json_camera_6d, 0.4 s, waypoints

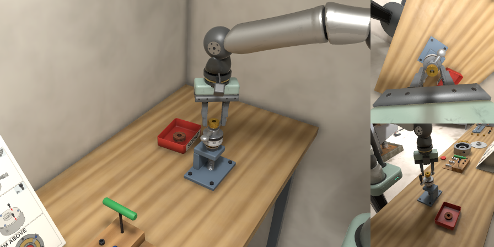R 78 -7 1027, -2 83 56, -100 2 -6, 40. Camera 747, 2 -83 -56
{"arm": {"position": [0.078, -0.007, 1.027], "rotation": [0.067, 0.563, -0.824, -0.998, 0.023, -0.065], "gripper": 0.040}}

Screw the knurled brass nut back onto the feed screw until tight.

{"arm": {"position": [0.078, -0.007, 1.027], "rotation": [0.631, 0.448, -0.634, -0.776, 0.342, -0.530], "gripper": 0.000}}
